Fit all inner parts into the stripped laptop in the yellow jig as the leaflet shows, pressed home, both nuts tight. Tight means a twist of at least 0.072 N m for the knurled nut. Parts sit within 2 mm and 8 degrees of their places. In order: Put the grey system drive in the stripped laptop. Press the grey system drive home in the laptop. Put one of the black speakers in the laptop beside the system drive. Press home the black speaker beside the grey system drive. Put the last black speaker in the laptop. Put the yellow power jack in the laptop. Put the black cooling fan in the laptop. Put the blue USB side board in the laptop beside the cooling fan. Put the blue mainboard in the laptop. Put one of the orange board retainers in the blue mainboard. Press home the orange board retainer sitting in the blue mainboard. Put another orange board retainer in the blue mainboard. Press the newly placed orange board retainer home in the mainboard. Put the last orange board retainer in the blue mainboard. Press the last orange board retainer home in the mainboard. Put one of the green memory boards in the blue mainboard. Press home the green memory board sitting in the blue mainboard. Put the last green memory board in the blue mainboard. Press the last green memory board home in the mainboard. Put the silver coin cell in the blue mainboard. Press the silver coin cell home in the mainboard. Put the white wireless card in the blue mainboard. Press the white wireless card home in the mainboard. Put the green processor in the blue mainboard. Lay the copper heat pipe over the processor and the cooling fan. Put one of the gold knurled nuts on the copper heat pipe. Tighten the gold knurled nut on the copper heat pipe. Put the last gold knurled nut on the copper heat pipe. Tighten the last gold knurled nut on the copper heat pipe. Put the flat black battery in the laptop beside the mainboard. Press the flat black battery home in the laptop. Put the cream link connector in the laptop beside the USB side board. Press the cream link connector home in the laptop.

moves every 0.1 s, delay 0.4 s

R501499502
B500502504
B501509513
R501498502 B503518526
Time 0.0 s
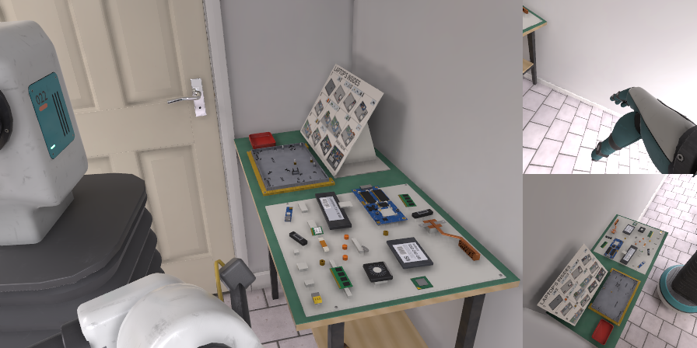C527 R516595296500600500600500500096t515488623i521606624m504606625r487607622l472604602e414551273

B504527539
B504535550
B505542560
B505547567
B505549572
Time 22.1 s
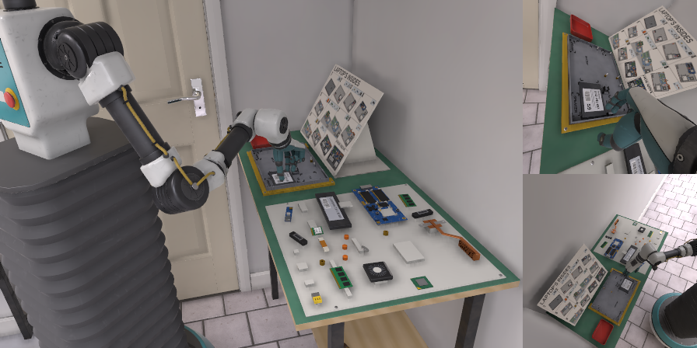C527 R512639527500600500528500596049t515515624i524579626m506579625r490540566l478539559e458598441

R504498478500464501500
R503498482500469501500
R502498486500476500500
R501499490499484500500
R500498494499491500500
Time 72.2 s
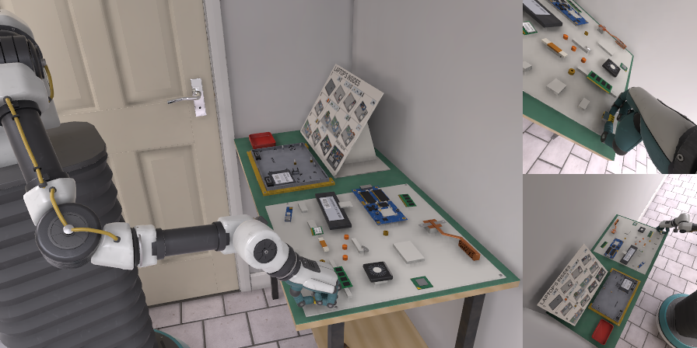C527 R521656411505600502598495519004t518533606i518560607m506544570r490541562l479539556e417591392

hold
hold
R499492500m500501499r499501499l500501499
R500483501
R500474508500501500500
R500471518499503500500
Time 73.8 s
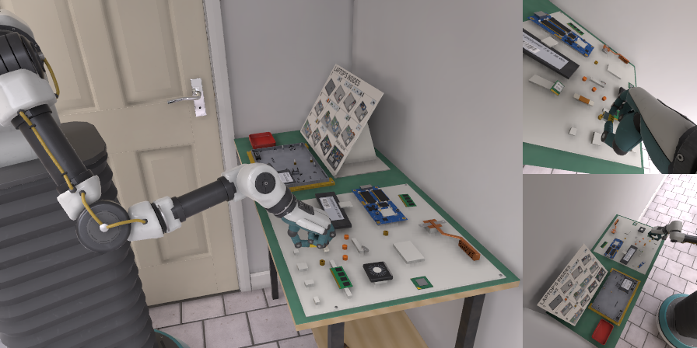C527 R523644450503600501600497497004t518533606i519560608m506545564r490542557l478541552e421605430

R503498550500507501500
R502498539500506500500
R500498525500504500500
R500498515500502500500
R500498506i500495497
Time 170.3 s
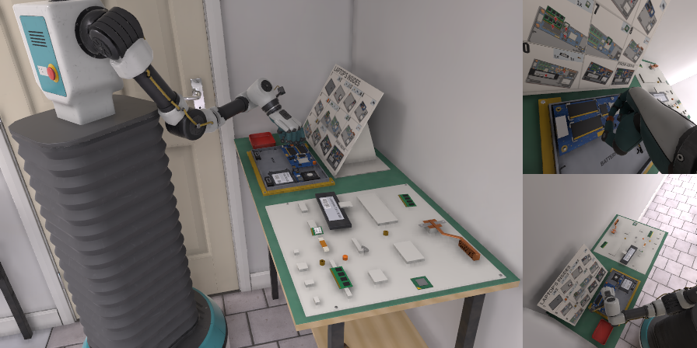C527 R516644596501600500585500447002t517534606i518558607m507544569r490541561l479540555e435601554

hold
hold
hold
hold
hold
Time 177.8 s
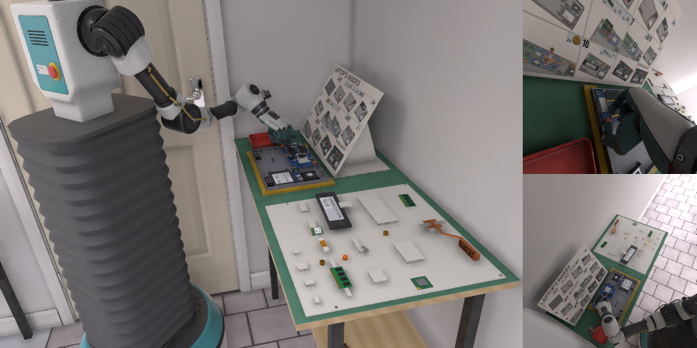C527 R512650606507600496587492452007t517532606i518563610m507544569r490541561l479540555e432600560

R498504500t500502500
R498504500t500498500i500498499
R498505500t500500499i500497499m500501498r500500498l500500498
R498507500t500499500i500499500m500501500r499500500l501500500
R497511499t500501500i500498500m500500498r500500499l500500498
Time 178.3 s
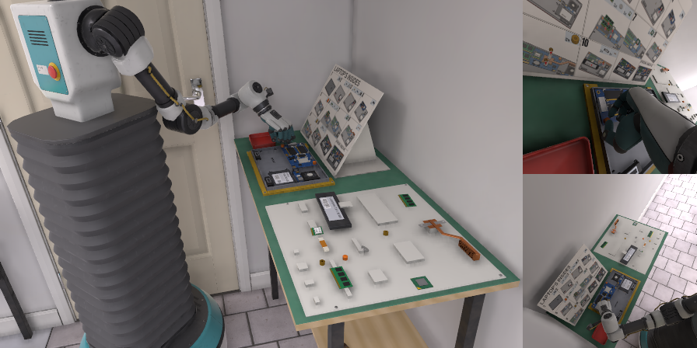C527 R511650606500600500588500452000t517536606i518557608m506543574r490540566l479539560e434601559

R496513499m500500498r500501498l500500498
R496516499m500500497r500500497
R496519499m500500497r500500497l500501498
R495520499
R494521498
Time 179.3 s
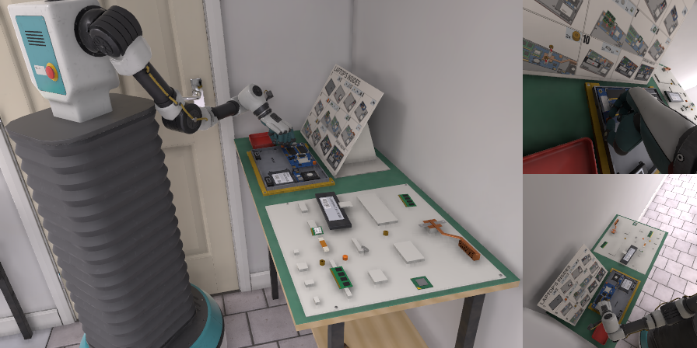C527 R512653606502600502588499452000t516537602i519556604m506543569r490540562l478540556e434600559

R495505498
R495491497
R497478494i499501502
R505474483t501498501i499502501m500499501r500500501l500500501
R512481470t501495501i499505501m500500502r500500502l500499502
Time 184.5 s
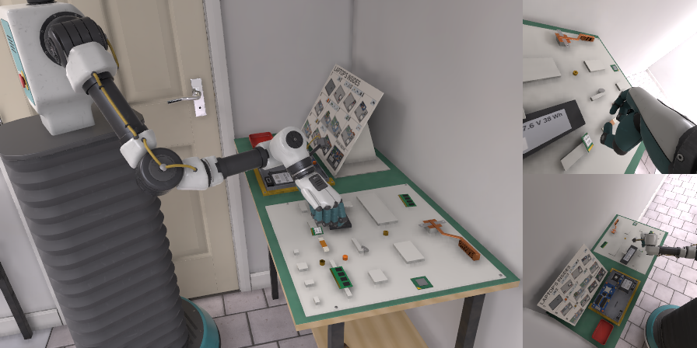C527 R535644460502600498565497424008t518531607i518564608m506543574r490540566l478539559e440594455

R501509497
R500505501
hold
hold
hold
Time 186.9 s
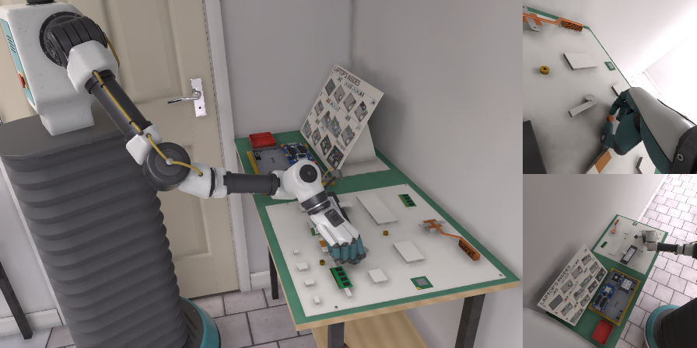C527 R541657446505600495565493424003t518534606i518561608m506543574r490540566l478539559e443594459

Ri500499499m500500497r500500497l501500497
Rt500501500i500498499m500500497
Rm500500497r500500497
Rm500500497l500501498
Ri500498500r500501498
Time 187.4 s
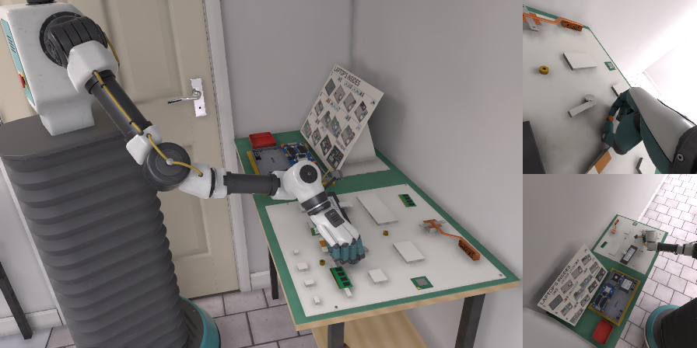C527 R541658445505600495565493424002t518534605i519558607m506543572r490540565l479539558e443594459

hold
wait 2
R498493501
R498485502
R499473505
R497467513t500502500i501497499
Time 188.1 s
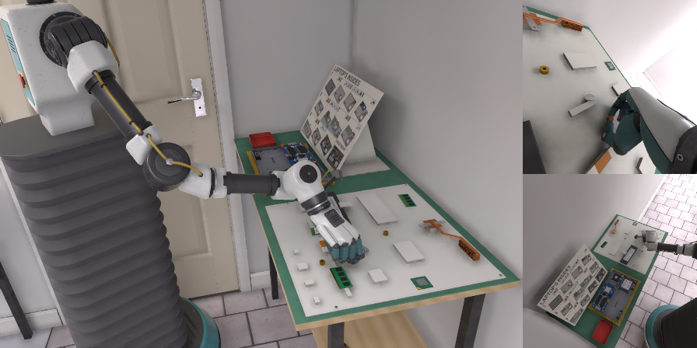C527 R541658445505600495565493424001t518534605i518558608m506543568r490541561l479540555e443594459

R494473530501501501500
R492482546
R490491560501501501500
R489496567501502501500
R489498569501502501500
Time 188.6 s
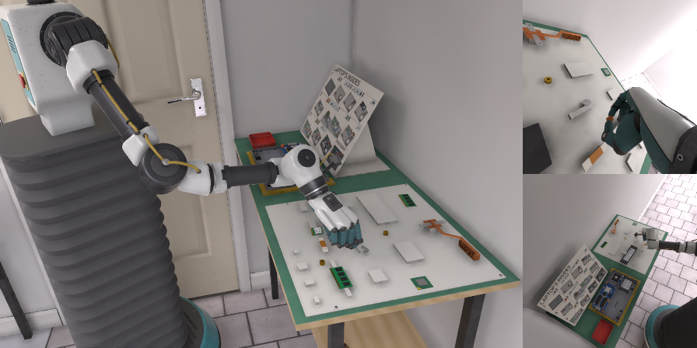C527 R539646451504600495565494424001t518534606i519558608m506543568r490541561l479540555e441593455

R488499569501501501500
R488499568501501501500
R488499569501502501500
R488498568501502501500
R488499568502501501500
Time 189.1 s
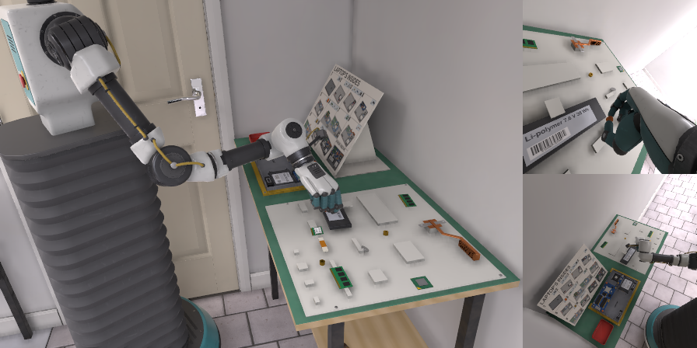C527 R533644486503600497563496422001t517534606i519557608m506543568r490541561l479540555e439602479

R489499565502501501500
R490498558501501501500
R491498550
R492498538501501500500
R494498525
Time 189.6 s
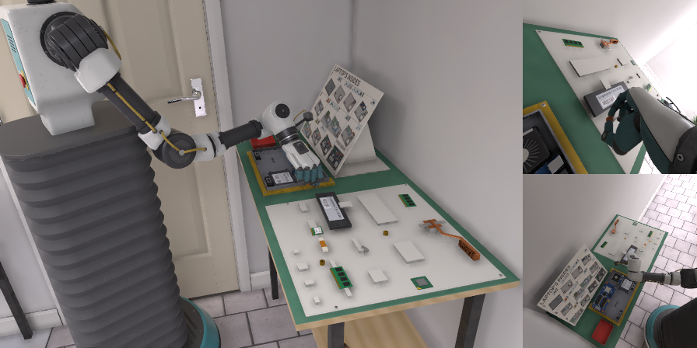C527 R526644522501600499560499420001t517534606i519557608m506543568r490541561l479540555e437601509

R496498515
R497499507
hold
hold
hold
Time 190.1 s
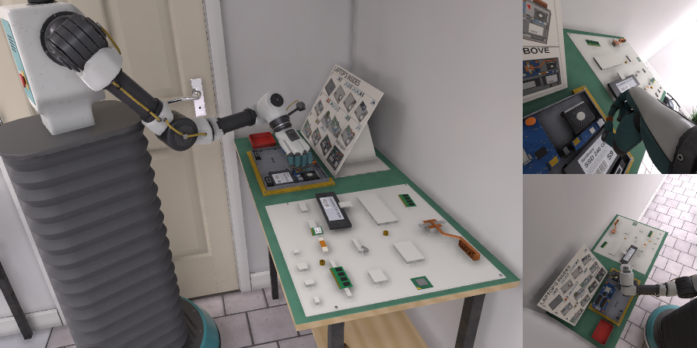C527 R522644540500600500559500420001t517534606i519557608m506543568r490541561l479540555e436596522

B502501503
B509504511
B519507522
B528511532
B535514540
B539516544
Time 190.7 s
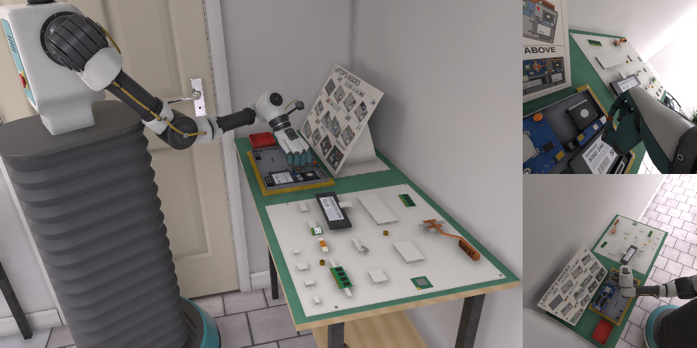C527 R522644543500600501561500420001t517534606i519557608m506543568r490541561l479540555e437596524

R500499501 B540517546
B538516544
B532514539
B525511530
B516507519
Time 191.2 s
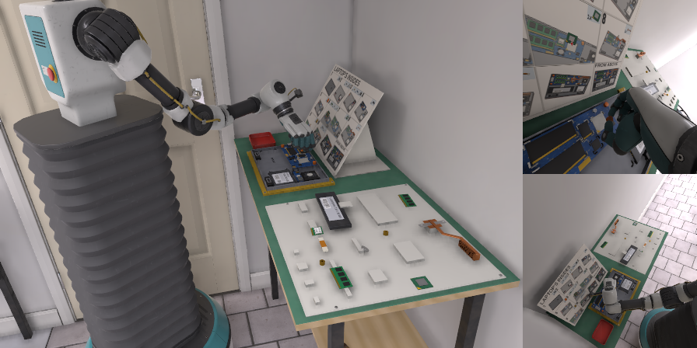C527 R528644584500600500572500430001t517534606i519557608m506543568r490541561l479540555e446596552

B507502508
hold
hold
hold
hold
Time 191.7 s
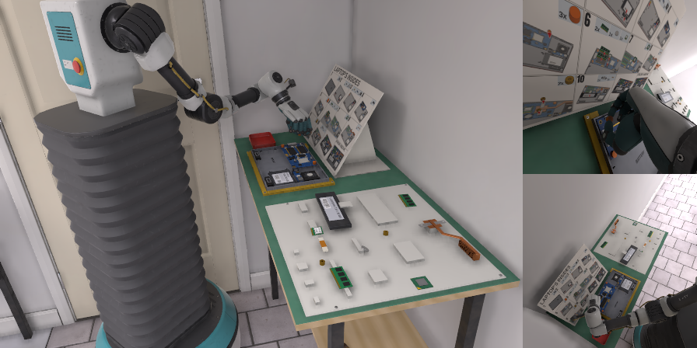C527 R527644610500600500578500438001t517534606i519557608m506543568r490541561l479540555e449597569

hold
hold
hold
hold
hold
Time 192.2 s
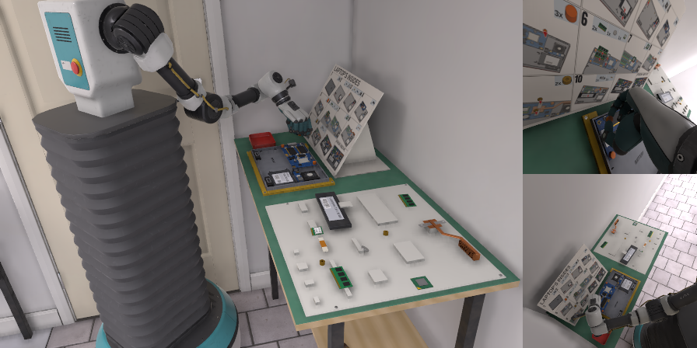C527 R528644609500600500578500437001t517534606i519557608m506543568r490541561l479540555e449596569

hold
hold
hold
hold
R499502500499500499500
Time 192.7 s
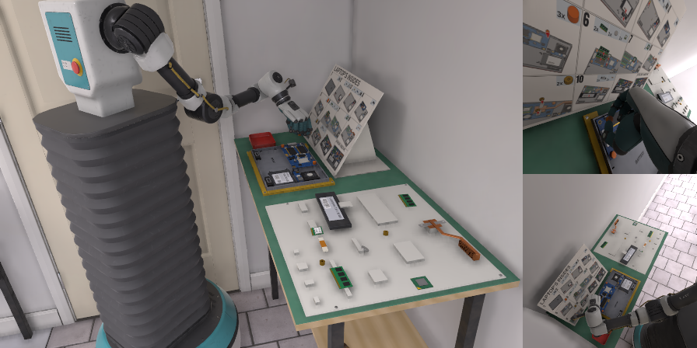C527 R528644609500600500578500437001t517534606i519557608m506543568r490541561l479540555e449596569

R499506500499500498500
R498511500498500497500
R498513500497501497500
R499511500498500497500
R499507500499500498500
R499503500
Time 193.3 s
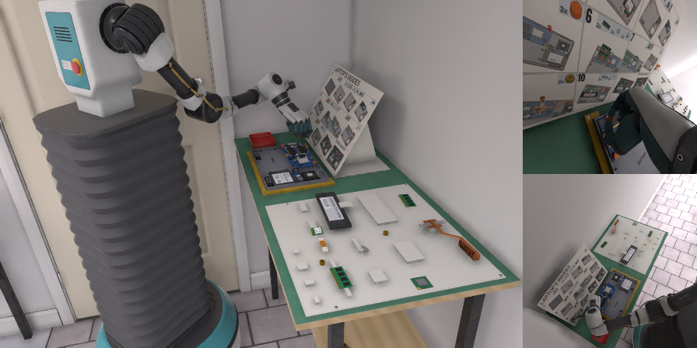C527 R528647609502600498578497437001t517534606i519557608m506543568r490541561l479540555e449596570

hold
hold
hold
hold
hold
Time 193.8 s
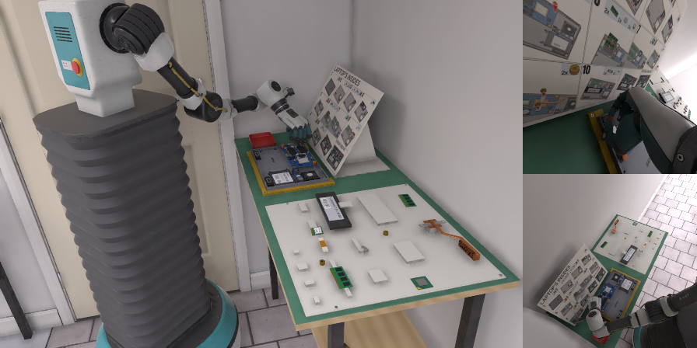C527 R528651609505600496578494437001t517534606i519557608m506543568r490541561l479540555e449595570

hold
R498498499499500499500
R498499499
R498500499
hold
R499499499
R500499500
hold
R499498501
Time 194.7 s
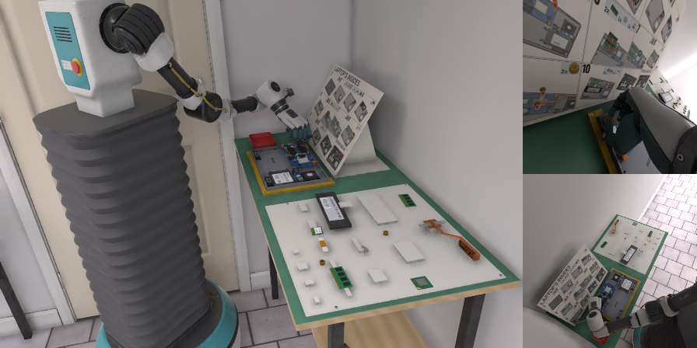C527 R528652609506600495577493437001t517534606i519557608m506543568r490541561l479540555e449596570

R498499501
hold
R498499500
hold
R498498499
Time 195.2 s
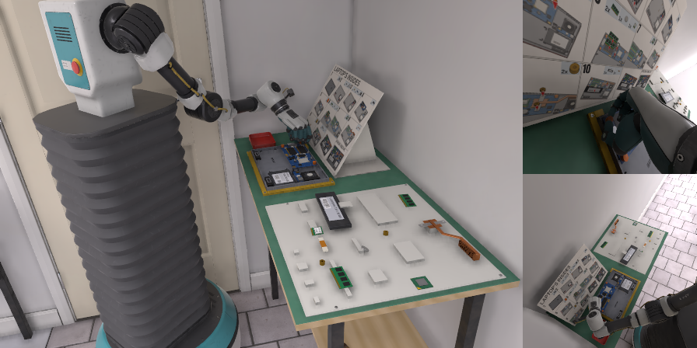C527 R528652609506600495577493437001t517534606i519557608m506543568r490541561l479540555e449595570

R498498499
hold
hold
R500499500
hold
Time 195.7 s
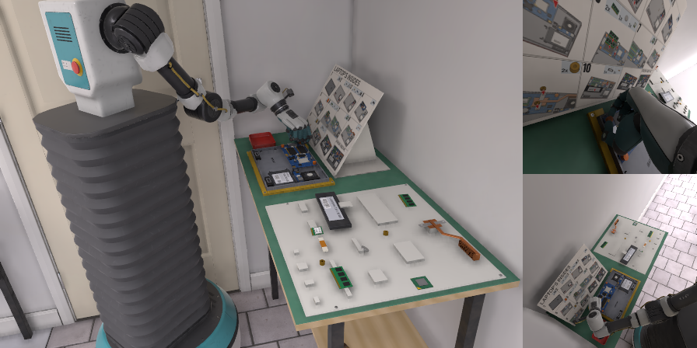C527 R528652609506600495577493437001t518534606i519557608m506543568r490541561l479540555e449596570

R499498500
hold
hold
hold
hold
R499499500
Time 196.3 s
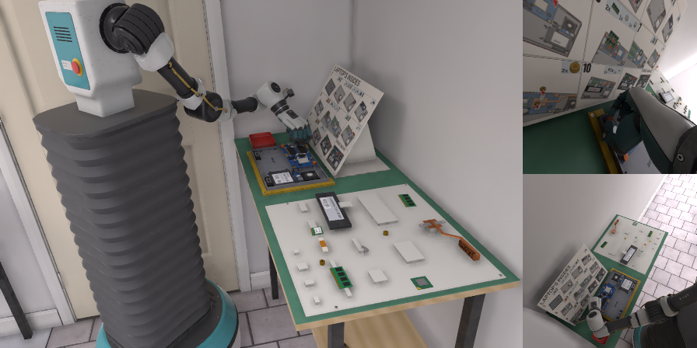C527 R528652609506600495577493437001t518534606i519557608m506543568r490541561l479540555e449595570

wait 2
Rt501502499i500499500
Rt500501500
Rt500499500i500501500
Rt500496501i500503499
Rt500496501i500504499
Rt500497500i500503500
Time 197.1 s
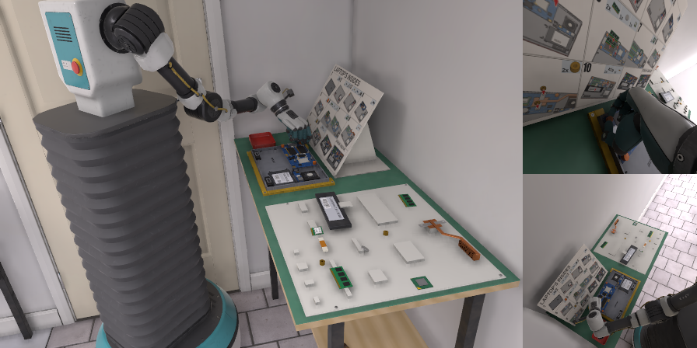C527 R528652609506600495577493437001t518534606i519558609m506543568r490541561l479540555e449595570

hold
hold
hold
Rt500501500i500501500m500500502r500500502l500500501
Ri499501500m500500504l500499502
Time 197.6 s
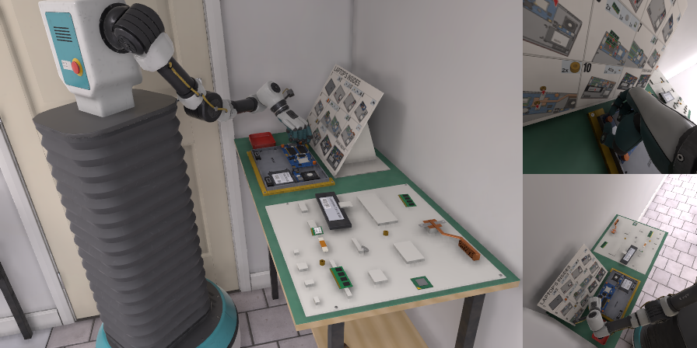C527 R528652609506600495577493437008t518530606i519562608m506543568r490541561l479540555e449595570

Rm500500504l500499503
Rt500501500r500500502l500500502
Rl501500501
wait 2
R498495500m500500501r500500501l500500501
R498491500
R499490500m500500501r500500501
R499491500500500501500t500505500i501494500m500500501r500500501l500500501
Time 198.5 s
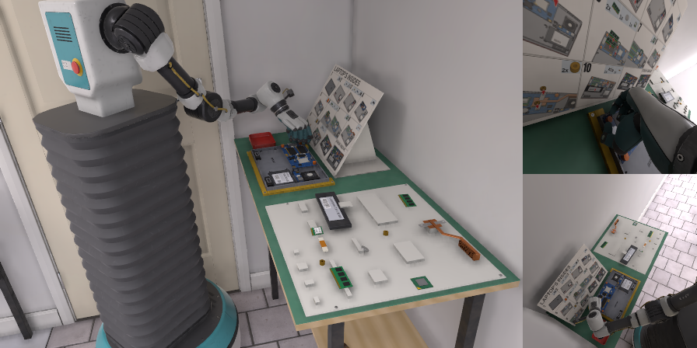C527 R528652609506600495577493437007t518531607i518563608m506543573r490541564l479539558e449595570

R499494500503500503500
R499497500505500505500
R499500500504500504500
R499502500
R499504500t500501500i500499500
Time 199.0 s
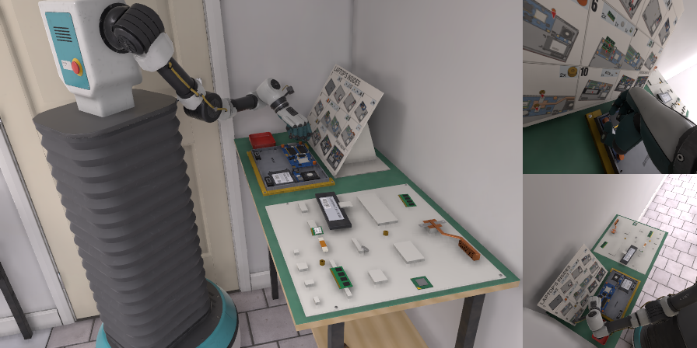C527 R528649609503600498578497437000t518535607i519558608m506543574r490541566l478539560e449596570

R498504500t500499499i500498499
R498505500t500500499i500497499m500500498r500500498l501500498
R498507499i500498499m500500497r500500497
R497510499m500500497l501500497
R496513499m500500497r500500497
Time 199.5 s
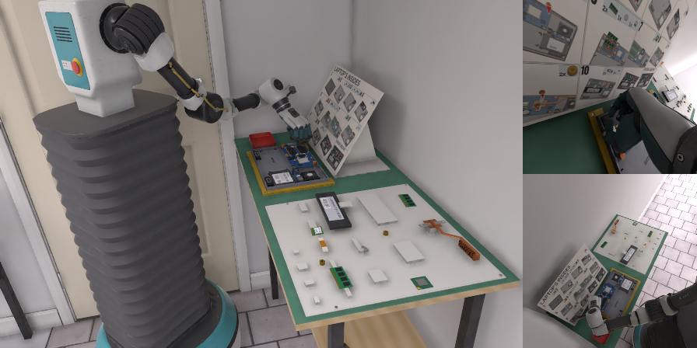C527 R528651609500600501578500437000t518537606i519556608m506543574r490541566l478539560e450596569

R496516498l500500498
R496519498m500501498r500501498l500501498
R495520498
R494520498
R494520498
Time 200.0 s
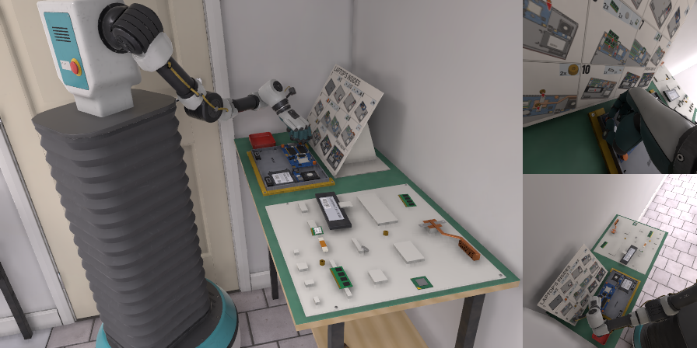C527 R528652609502600501578499437000t517537603i519554605m506543570r490540562l479539556e450595569

hold
R495520498
hold
hold
R494513498i499503504
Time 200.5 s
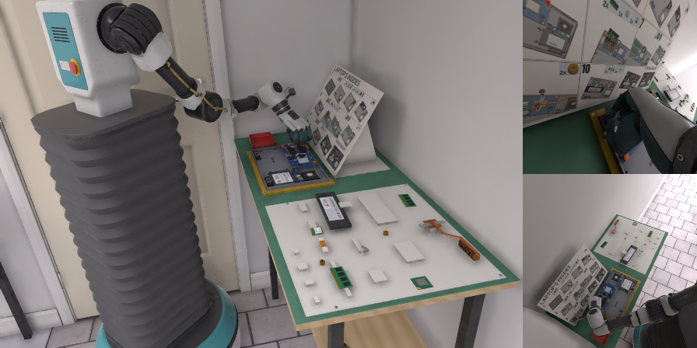C527 R528653609503600502578499437000t517538602i520554603m506544569r490541561l479540555e450595569

R494505498
R495491497
R496478494499499502500
R498473484499497500500t500495502i499505502m500499501r500500501l500500501
R499480470500495500500t499490503i498511501m500500502r500499503l500499503
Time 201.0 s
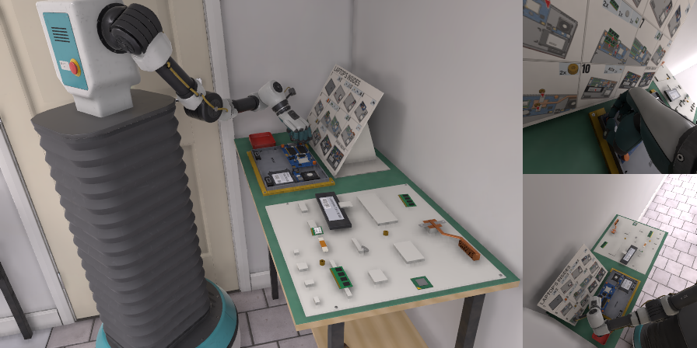C527 R528652609501600501578500437000t518538603i519555605m506544569r490541561l479540555e450596569

R502491453500492500500t499488501i498515501r500499505l500498503
R505496442500489500500t499488500i499512500m500500502r500499503l500499503
R505499436500488500500m500500504r500500502
R505499435500488500500
R504499438499489499500l500500501
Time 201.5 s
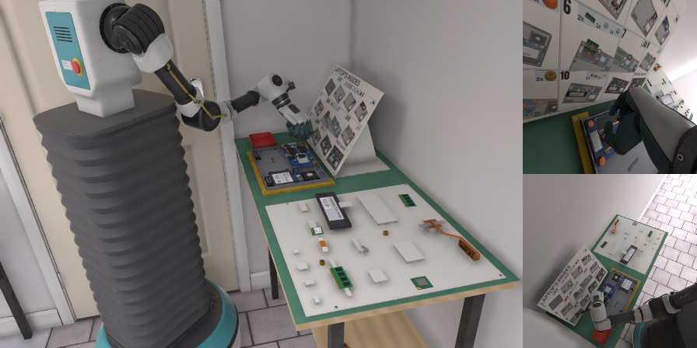C527 R528644597500600501582501443011t517529607i517566608m506544570r490540564l479539557e447603558

R504498444499490499500
R503498456500491500500
R502498466500493500500
R501498477500496500500
R500499486500498500500
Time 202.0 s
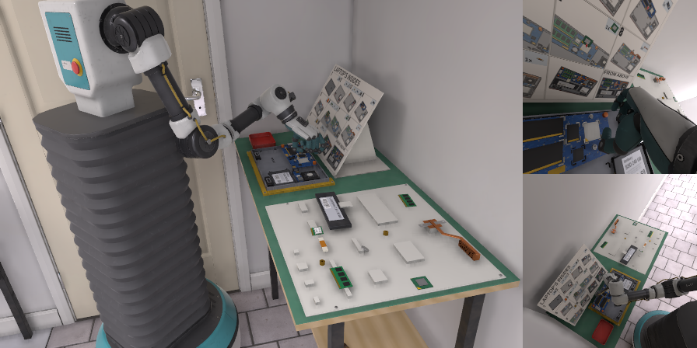C527 R533644564500600500592500462022t517521606i517573608m506544574r490540566l478539559e449608521

R500499494
hold
hold
hold
hold
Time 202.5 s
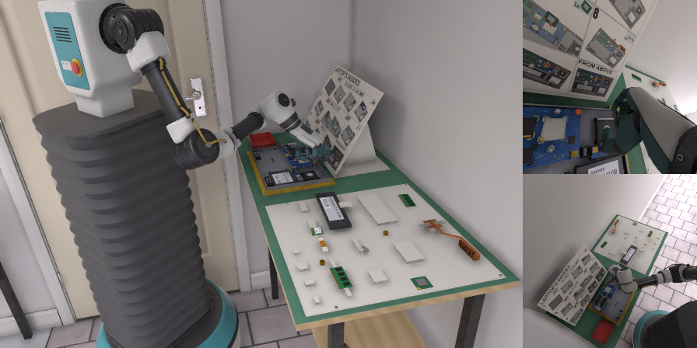C527 R534644552500600501595500469022t517521606i517573608m506544574r490540566l478539560e452604503

hold
R500500501
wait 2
R499498501
hold
B499498500
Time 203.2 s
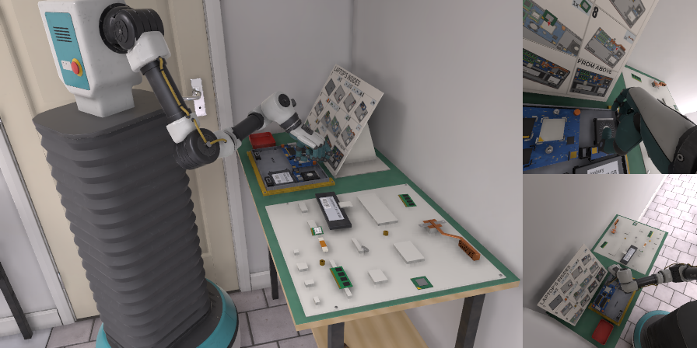C527 R534644552500600501595500469022t517521606i517573608m506544574r490540566l478539560e452604504

B498492500
B496483500
B493474500
B491468500
B490465500
B490464500
B490466501
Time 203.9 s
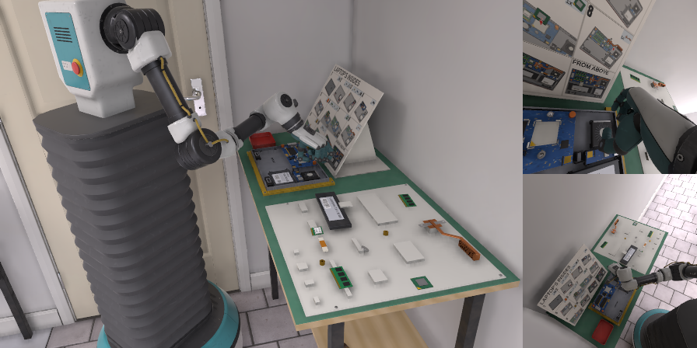C527 R537644547500600500595500469022t517521606i517573608m506544574r490540566l478539560e456604498

B491470501
B493476500
B496484500
hold
hold
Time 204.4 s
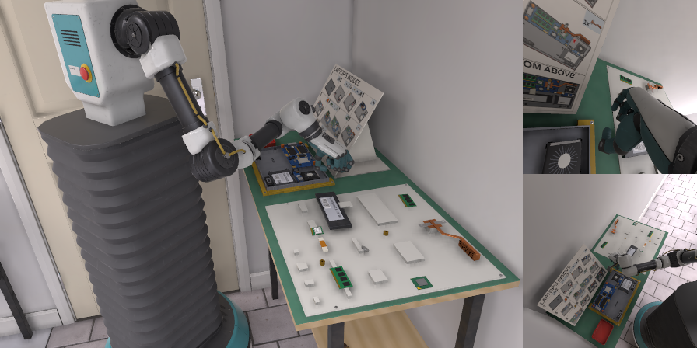C527 R549644531500600501595500469022t517521606i517573608m506544574r490540566l478539560e466604482

hold
hold
hold
hold
hold
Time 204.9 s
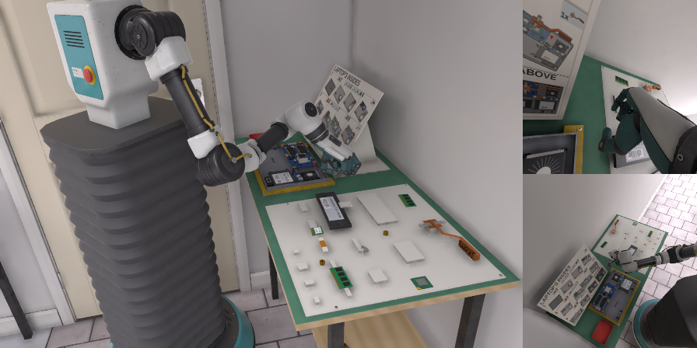C527 R551644528500600501595500469022t517521606i517573608m506544574r490540566l478539560e469604479

hold
hold
R499498501
hold
hold
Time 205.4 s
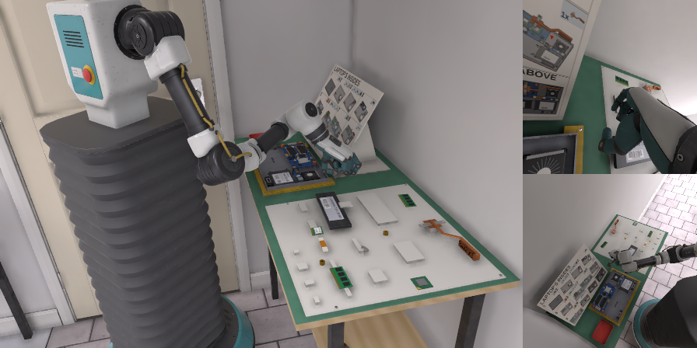C527 R551644527500600501595500469022t517521606i517573608m506544574r490540566l478539560e469604479

hold
R504499498500499500500
R511499495500497500500
R522498489500495499500
R532498484500492499500
R541499479499490499500
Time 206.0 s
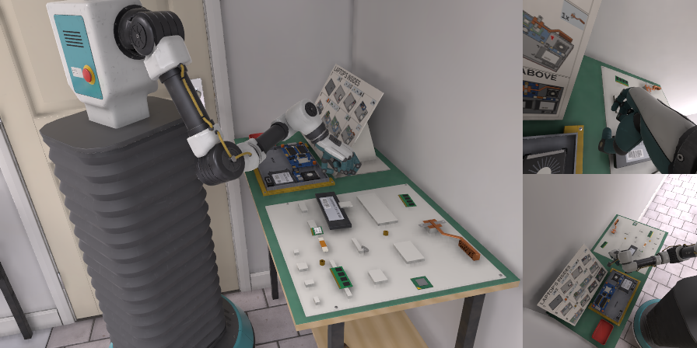C527 R552644527500600501595500470022t517521606i517573608m506544574r490540566l478539560e470603478

R548498476499488499500
R551497474500487498500
R551497475500488498500
R544498478500489498500
R538498481500491498500
